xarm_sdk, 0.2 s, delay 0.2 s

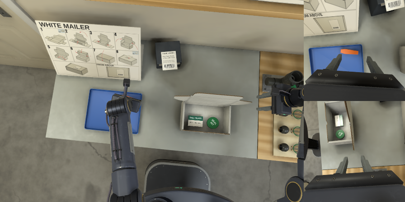R 597 -220 178, -3 35 -94, 100 -1 -3, 40. L 571 324 114, 30 -5 -95, -17 -99 0, 78. Base. Camera 427 214 1078, 15 1 -99, 9 -100 0
right.set_servo_cartesian([597.0, -219.8, 178.2, -178.1, -20.5, 89.0])
right.set_gripper_position(311)
left.set_servo_cartesian([571.1, 324.2, 114.0, -180.0, -17.5, -9.5])
left.set_gripper_position(605)
base.move(0.0, 0.0, 0.0)

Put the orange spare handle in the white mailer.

right.set_servo_cartesian([596.9, -219.8, 178.2, -178.1, -20.5, 89.0])
left.set_servo_cartesian([584.7, 345.4, 110.0, -179.9, -17.9, -11.1])
base.move(-0.1, 0.0, 0.0)
